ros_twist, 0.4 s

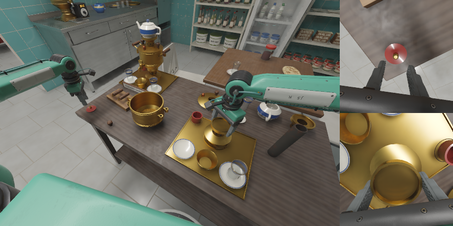R 538 -92 825, 1 0 -100, 74 68 0, 83. L 551 612 796, 0 0 -100, -83 -55 0, 40. Base. Head 15 46. Camera 133 23 1278, 67 18 -72, 26 -96 0

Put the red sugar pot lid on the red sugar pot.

right_twist: {linear: {x: 0.000, y: 0.000, z: -0.001}, angular: {x: 0.00, y: 0.00, z: 0.00}}
right_gripper: {position: 0.070}
left_twist: {linear: {x: 0.000, y: 0.000, z: -0.006}, angular: {x: 0.00, y: 0.00, z: 0.00}}
left_gripper: {position: 0.040}
cmd_vel: {linear: {x: 0.000, y: 0.000}, angular: {z: 0.000}}
head: {pan: 0.00, tilt: 0.00}
